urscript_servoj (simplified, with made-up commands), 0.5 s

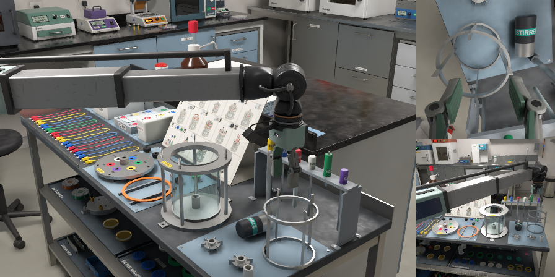R joints 44 93 239 239 0 -93 -31, 723 -650 987, 0 1 -100, 22 98 1, 56. Torso joints 681. Base. Camera -18 -1361 1501, 55 75 -38, 80 -60 -2
servoj([0.7693, 1.6181, 0.239, 0.239, 0.0058, -1.6226, -0.5478])
rq_move(106)
set_torso([0.681])
set_base([0.000, 0.000, 0.0000])

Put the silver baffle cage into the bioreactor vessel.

servoj([0.7830, 1.5921, 0.246, 0.246, 0.0008, -1.5905, -0.5545])
